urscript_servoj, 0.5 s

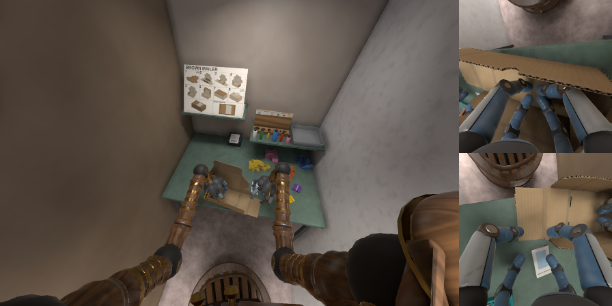R joints -27 5 45 99 16 -108 -30, 551 -266 49, 0 34 -94, 96 27 10, 75, tips 0 -46 179, 45 0 179, 0 48 179, -46 0 179. L joints -11 15 -8 82 23 -91 -50, 613 -29 22, -4 -36 -93, -34 88 -33, 16, tips 0 14 175, 21 0 179, 0 -21 179, -19 -2 178. Torso joints 530. Base. Head -8 47. Camera 112 -12 974, 67 -10 -74, -14 -99 0
servoj([-0.4785, 0.0926, 0.7853, 1.7279, 0.2798, -1.8829, -0.5198]) # right
rq_move(157) # right
set_thumb([0.000, -0.046, 0.179]) # right
set_index([0.045, 0.000, 0.179]) # right
set_middle([0.000, 0.048, 0.179]) # right
set_ring([-0.046, 0.000, 0.179]) # right
servoj([-0.1934, 0.2533, -0.1397, 1.4247, 0.3929, -1.5835, -0.8728]) # left
rq_move(234) # left
set_thumb([0.000, 0.014, 0.175]) # left
set_index([0.021, 0.000, 0.179]) # left
set_middle([0.000, -0.021, 0.179]) # left
set_ring([-0.019, -0.002, 0.178]) # left
set_torso([0.530])
set_base([0.000, 0.000, 0.0000])
set_head([-0.1451, 0.8283])

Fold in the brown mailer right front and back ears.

servoj([-0.4538, 0.1275, 0.7730, 1.6987, 0.2221, -1.8972, -0.6279]) # right
rq_move(161) # right
set_index([0.046, 0.000, 0.178]) # right
set_middle([0.000, 0.046, 0.179]) # right
servoj([-0.1942, 0.2538, -0.1398, 1.4058, 0.3943, -1.5748, -0.8754]) # left
rq_move(216) # left
set_thumb([0.000, 0.029, 0.183]) # left
set_middle([0.000, -0.021, 0.180]) # left
set_ring([-0.023, 0.002, 0.180]) # left
set_torso([0.529])
set_base([0.000, 0.000, -0.0004])
